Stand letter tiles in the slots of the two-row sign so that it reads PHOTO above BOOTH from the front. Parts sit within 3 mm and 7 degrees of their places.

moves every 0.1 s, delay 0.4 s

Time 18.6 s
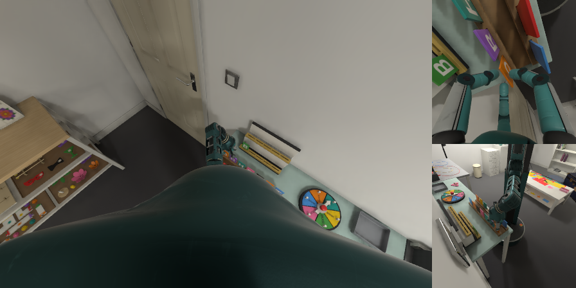C562 R516707348504600504401503516023t500480652i517510652m483510652e499637284

Rt500505500i496498500m504498500
Rt500505500i496498500m504497500
Rt500505500i496498500m504497500
Rt500505500i496498500m505497500
Rt500505500i496497500m505497500
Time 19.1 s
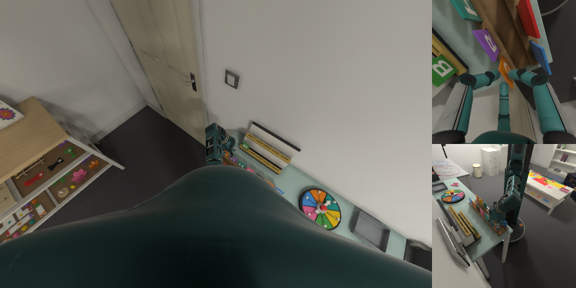C562 R516707348504600505401503516017t500484652i515509652m485508653e499637284

Rt500499500i500500499m505497500
R500497500i500500499m505497499
R500491500t500512493i484491490m514492490
R500480500t500524486i470483478m526485477
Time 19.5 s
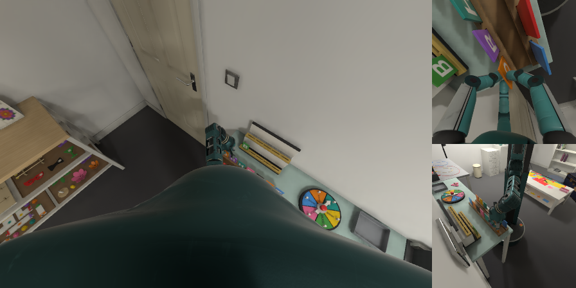C562 R516707348504600505401503516006t500490653i512507653m490506653e499637284

R500469500t500531479i462478466m534480465
R501462500t500528480i464479467m533481467
R502460500
R510463499499500501500
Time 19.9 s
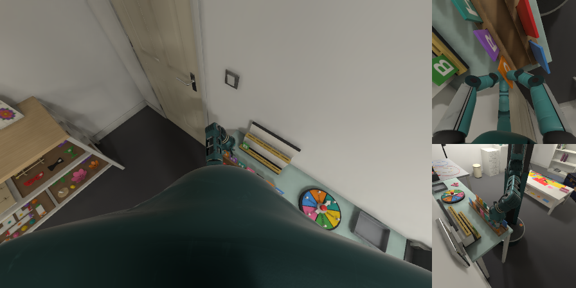C562 R516705348504600505401503516001t500492651i511506652m494503652e499637283

R521469498
R533482496498500501500
R545498495
R553511495
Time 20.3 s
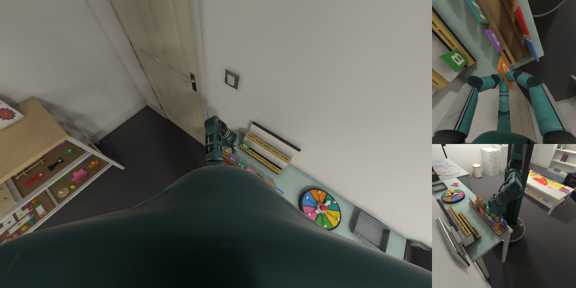C562 R516691348504600505401503516000t500494651i510506652m495503651e499637282

R555517495499500501500
R552518498
R548518503499501500500
R540517509
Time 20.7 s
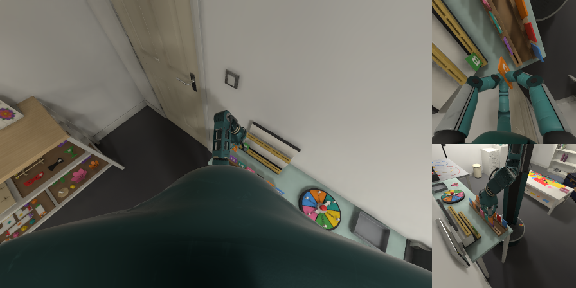C562 R532684346502600503401502516000t500494651i510506652m495503651e506637282

R530515513500500500500
R520512512
R512508509
R505505506
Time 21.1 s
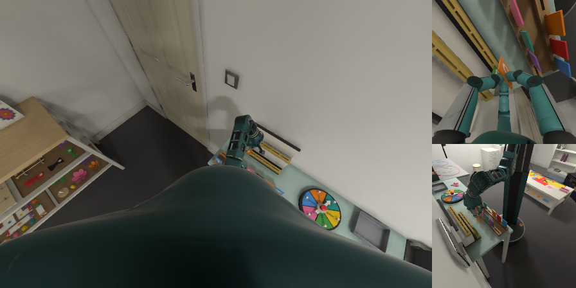C562 R551690345500600501401500517000t500494651i510506652m495503651e513635285

R502504503
R500504501
hold
R500501500
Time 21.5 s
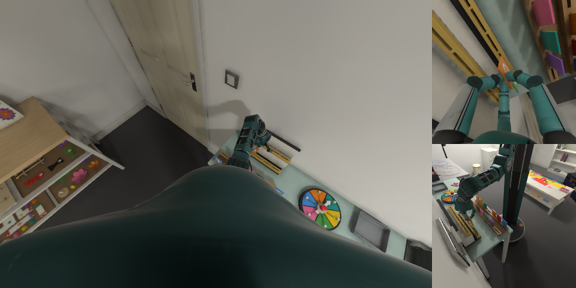C562 R561696350500600501401500517000t500494651i510506652m495503651e519630291

hold
hold
hold
R499506500499500498500
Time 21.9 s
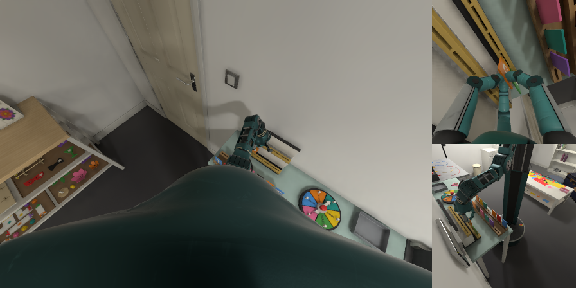C562 R561697351500600501401500517000t500494651i510506652m495503651e519629293

R498512500499500496500
R498512501
R499509501
R500507500
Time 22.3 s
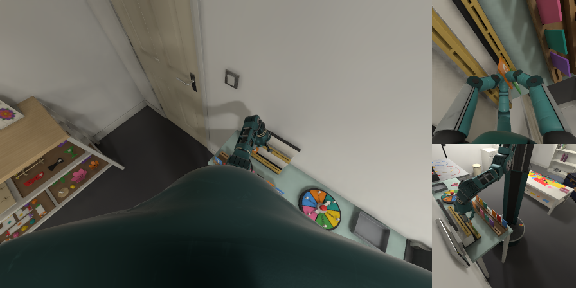C562 R561698351501600501401501517000t500494651i510506652m495503651e519629293

R500506499
R500507499
R500507500
R500507500
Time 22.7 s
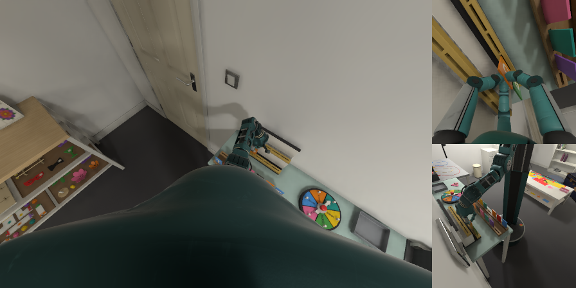C562 R561702351504600500401504517000t500494651i510506652m495503651e519629294

R500505500
R500503500
hold
R500500500
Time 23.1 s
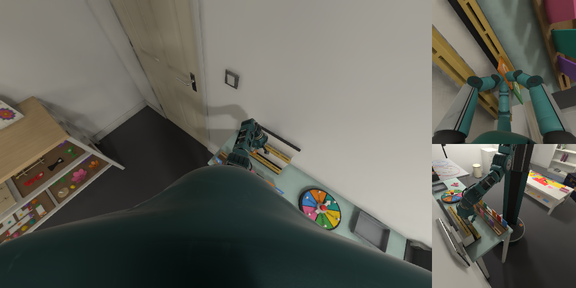C562 R561705351504600500401504517000t500494651i510506652m495503651e519628295

hold
Ri465480468m532481468
Rt500519487i472484478m524486478
Rt500503496i489494493m507496493
Rt500492501i502501500m493504501
Rt500491502i504502501m492505502
Rt500491503i504502501m491505503
R500499500i503502501m493504502
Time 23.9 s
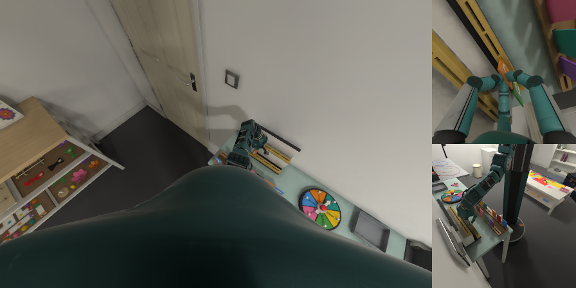C562 R561706351504600500401504517000t500494651i510506652m495503651e519628295

R501493501t500499500i501501500m498501500
R501487500t500498500i502501500m498501500
R501482498t500497500i503502500m498501500
R503480494t500497500m498501500
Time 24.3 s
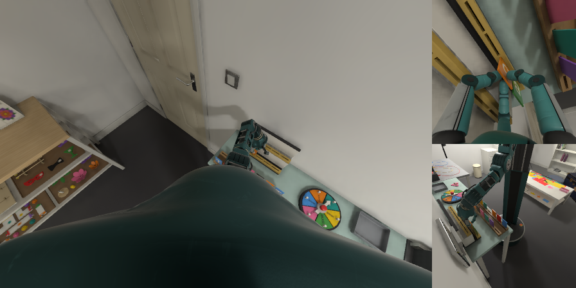C562 R561706351504600500401504517015t500484653i514508652m487508653e519628295

R507483481
R511490465
R514497453501500500500
R517500447502500500500
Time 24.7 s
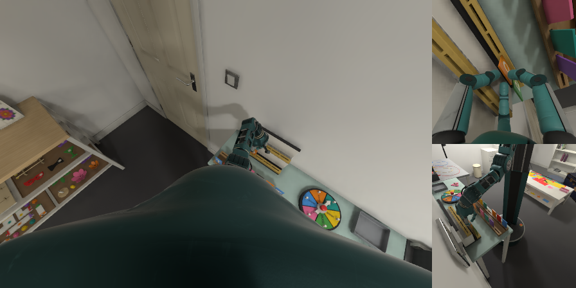C562 R561701350504600500401504517019t500482653i515509653m484509653e518629293

R517501444
R517501444501500500500
R517501445501500500500
R516502448501499500500
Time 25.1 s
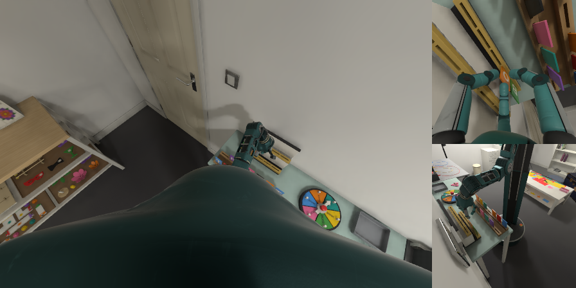C562 R566697335504600502401504517023t500480653i517510653m483510653e516638276

R513502456
R511501464501500499500
R508500475
R504501485
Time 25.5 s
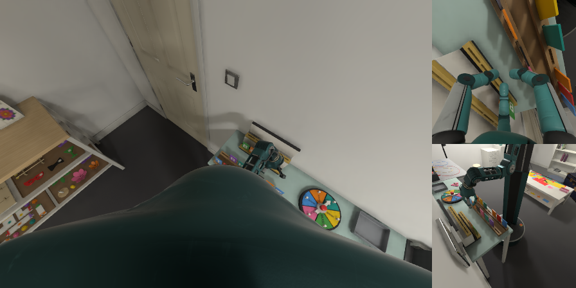C562 R573697312503600504401503516023t500480653i517510653m483510653e512643260

R502502494499500500500
R501504499
R501504501
hold
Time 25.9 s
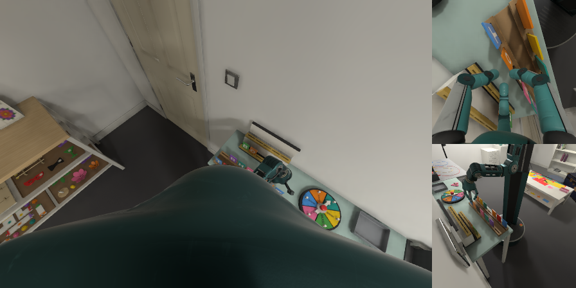C562 R578697299504600506401503516023t500480653i517510653m483510653e509644254

hold
hold
R499504500
R499509500
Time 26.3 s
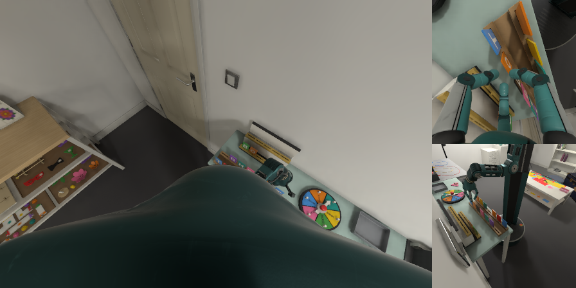C562 R578699297504600505401503516023t500480653i517510653m483510653e509644254

R499516499
R500519500
R500517500
R500511500
R500505500
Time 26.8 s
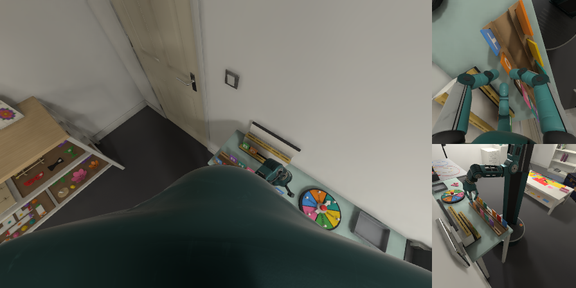C562 R578700298504600505401503516023t500480653i517510653m483510653e509644254

hold
R500500500
Rt500503500i497498500m503498500
Rt500506500i495497500m505497500
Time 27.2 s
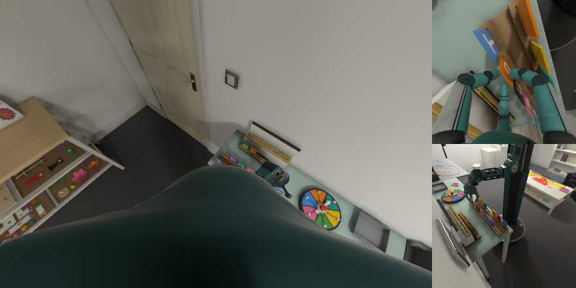C562 R578707297504600505401503516023t500480653i517510653m483510653e509644254

hold
Rt500506500i495497500m505497500
Rt500506500i495497500m505497500
Rt500505500i495497500m505497500
Ri499499499m506497499
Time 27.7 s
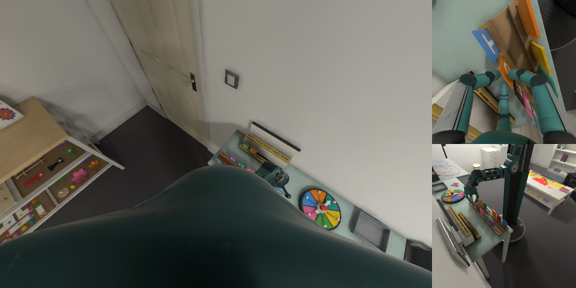C562 R578707297504600505401503516014t500485653i514508653m487508653e509644254

Rt500502499i497498498m503499499
Rt500513493i482490489m516491490
Rt500523485i469482477m528484477
R500499500t500529478i462478465m535480465
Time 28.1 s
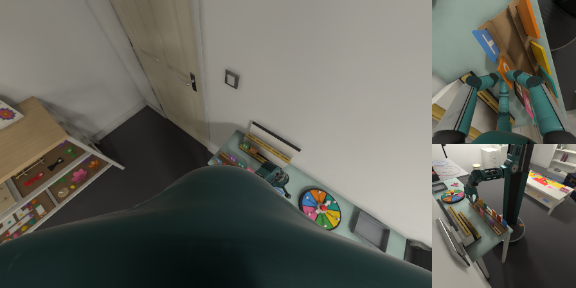C562 R578707297504600505401503516005t500490653i511506654m491505654e509644254

R500494500t500528479
R501486500m533481467
R501475500t500527480
R500465501
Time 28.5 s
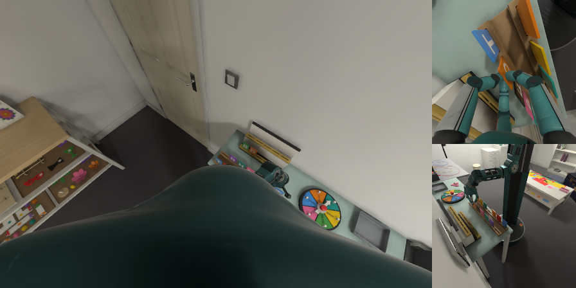C562 R578707297504600505401503516000t500494651i510506653m495503652e509644254

R499461502
R498461504499500501500
R496466513
R493473524499500501500
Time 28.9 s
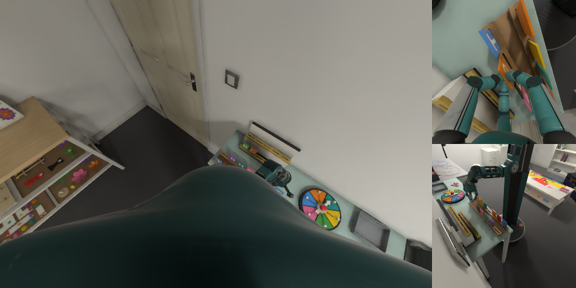C562 R578698297504600505401503516000t500494651i510506652m495503651e509644254

R489489538499500501500
R485505547498500502500
R484515552
R486517552499500501500
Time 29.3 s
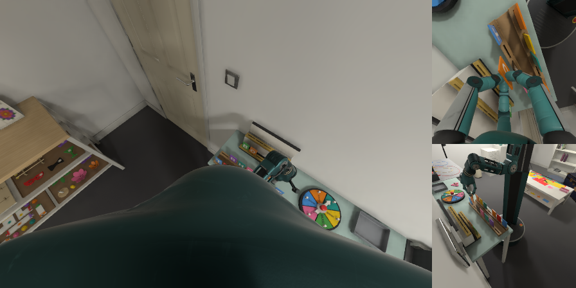C562 R577684301504600504401503516000t500494651i510506652m495503651e511644256

R492518549499500501500
R498518544
R504515536
R507513527
